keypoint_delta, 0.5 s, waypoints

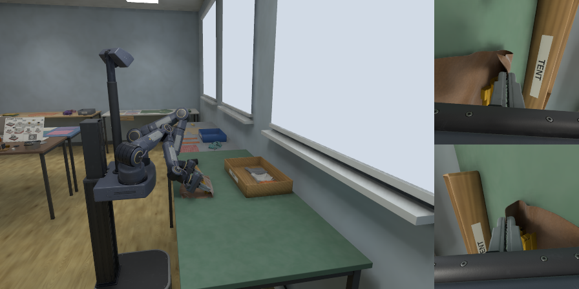R -54 642 1434, 84 52 17, -51 86 -10, 2. L -107 641 1666, 84 52 17, 51 -85 10, 2. Base. Camera 688, 0 25 97, 100 0 0

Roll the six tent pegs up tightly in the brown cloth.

R494505500501498499507490501 L494505498501498499507490501 B500500500
